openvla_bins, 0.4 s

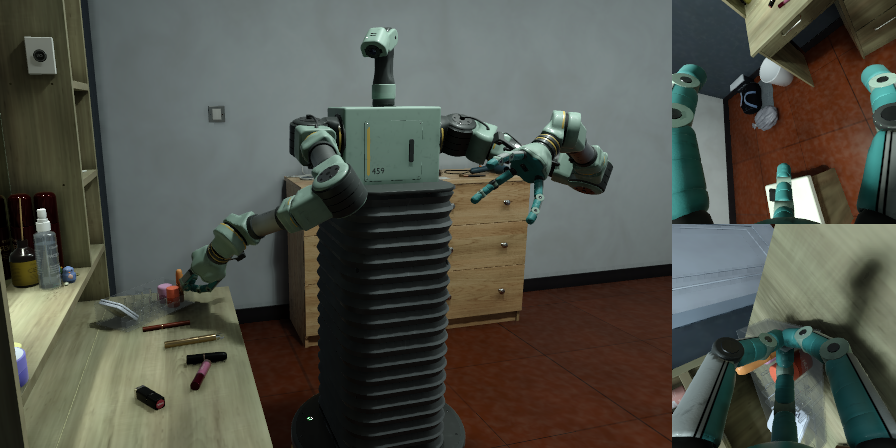R -365 155 1373, -57 56 60, 11 78 -62, 0, tips 0 -7 145, 6 1 146, -7 5 146. L 346 -63 1153, -71 63 -32, -35 8 93, 142, tips 0 82 147, 71 -41 147, -71 -41 147. Camera 488, -1 -98 -21

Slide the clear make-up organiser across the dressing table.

157 125 143 129 149 132 48 128 128 128 128 128 128 128 128 128 128 128 128 128 128 128 255 128 128 128 128 128 128 128 128 128
